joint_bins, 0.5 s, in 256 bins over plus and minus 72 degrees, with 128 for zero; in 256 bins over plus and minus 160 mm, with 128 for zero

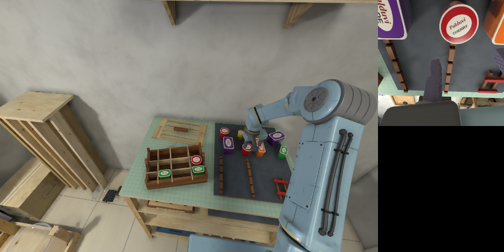R joints 19 43 24 100 -38 48 -9, 588 -19 117, 1 0 -100, 26 -96 0, 64. Torso joints 546. Camera 23 195 739, 73 10 -68, 13 -99 0

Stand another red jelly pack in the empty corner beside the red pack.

127 131 127 124 128 129 127 227 128
